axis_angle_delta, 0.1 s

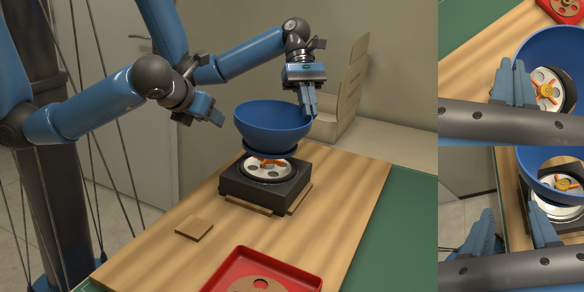R 411 91 216, -1 79 -61, 100 2 0, 45. L 585 247 219, 50 -55 -67, -74 -67 0, 5. Base. Camera 882 -565 557, -50 74 -46, 82 57 2

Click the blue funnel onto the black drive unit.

right position: 0.1 0.1 -0.1; rotation: -0.80 0.44 0.40 0.2
left position: 0.2 -0.7 -2.1; rotation: -0.33 0.10 -0.94 1.3; gripper: 0.0
base: 0.0 0.0 0.0
